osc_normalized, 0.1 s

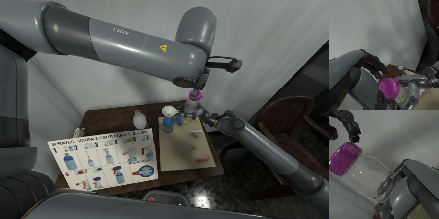R 472 -33 299, -17 98 -1, 98 17 -3, 11, tips 16 19 121, 24 54 126, 6 38 120, -12 44 120. L 465 -81 416, -4 -1 -100, -93 36 4, 57, tips 17 -10 123, 27 -83 125, 6 -83 125, -13 -40 67. Base. Head 6 49. Camera 128 8 681, 66 7 -75, 10 -100 0

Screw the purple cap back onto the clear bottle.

[0.000, 0.000, 0.000, 0.000, 0.000, 0.000, 1.00, 0.000, 0.000, 0.000, 0.000, 0.000, 0.000, 0.000, 0.000, 0.000, 0.000, 0.000, 0.000, 0.001, 0.001, -0.031, -0.003, -0.004, 0.239, -0.18, 0.000, 0.000, 0.000, 0.000, 0.000, 0.000, 0.000, 0.000, 0.000, 0.000, 0.000, 0.000, 0.000, 0.000, 0.000, 0.000, 0.000]
